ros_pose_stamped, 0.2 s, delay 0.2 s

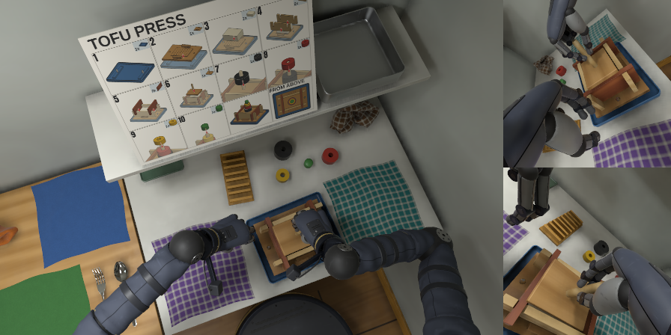R 428 -96 155, 1 0 -100, 100 6 1, 5, tips 15 38 125, 24 56 125, 6 59 126, -10 43 56, -22 42 51. L 457 74 162, 0 0 -100, -12 99 0, 26, tips 15 -27 124, 24 -67 126, 7 -67 125, -10 -40 66, -22 -39 59. Base. Camera 341 84 1180, 28 -11 -96, -33 -94 1
right_pose: {position: {x: 0.4285, y: -0.0960, z: 0.1550}, orientation: {x: 0.684, y: 0.729, z: 0.002, w: 0.002}}
right_gripper: {position: 0.0047}
right_thumb: {thumb_x: 0.0146, thumb_y: 0.0377, thumb_z: 0.1247}
right_index: {index_x: 0.0236, index_y: 0.0561, index_z: 0.1250}
right_middle: {middle_x: 0.0057, middle_y: 0.0587, middle_z: 0.1259}
right_ring: {ring_x: -0.0100, ring_y: 0.0427, ring_z: 0.0559}
right_little: {little_x: -0.0220, little_y: 0.0421, little_z: 0.0511}
left_pose: {position: {x: 0.4567, y: 0.0745, z: 0.1624}, orientation: {x: -0.061, y: 0.998, z: 0.001, w: 0.001}}
left_gripper: {position: 0.0256}
left_thumb: {thumb_x: 0.0147, thumb_y: -0.0266, thumb_z: 0.1243}
left_index: {index_x: 0.0241, index_y: -0.0672, index_z: 0.1256}
left_middle: {middle_x: 0.0067, middle_y: -0.0672, middle_z: 0.1255}
left_ring: {ring_x: -0.0101, ring_y: -0.0402, ring_z: 0.0656}
left_little: {little_x: -0.0217, little_y: -0.0394, little_z: 0.0593}
base: {forward: 0.0000, left: 0.0000, turn_left: 0.000}

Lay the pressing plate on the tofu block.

right_pose: {position: {x: 0.4278, y: -0.0962, z: 0.1439}, orientation: {x: 0.684, y: 0.729, z: 0.001, w: 0.002}}
right_gripper: {position: 0.0000}
right_thumb: {thumb_x: 0.0150, thumb_y: 0.0497, thumb_z: 0.1207}
right_index: {index_x: 0.0226, index_y: 0.0520, index_z: 0.1239}
right_middle: {middle_x: 0.0057, middle_y: 0.0498, middle_z: 0.1219}
right_ring: {ring_x: -0.0103, ring_y: 0.0425, ring_z: 0.0560}
right_little: {little_x: -0.0217, little_y: 0.0422, little_z: 0.0512}
left_pose: {position: {x: 0.4569, y: 0.0745, z: 0.1622}, orientation: {x: -0.061, y: 0.998, z: 0.000, w: 0.001}}
left_gripper: {position: 0.0254}
left_thumb: {thumb_x: 0.0149, thumb_y: -0.0264, thumb_z: 0.1243}
left_index: {index_x: 0.0241, index_y: -0.0673, index_z: 0.1256}
left_middle: {middle_x: 0.0067, middle_y: -0.0673, middle_z: 0.1255}
left_ring: {ring_x: -0.0101, ring_y: -0.0402, ring_z: 0.0655}
left_little: {little_x: -0.0214, little_y: -0.0394, little_z: 0.0594}
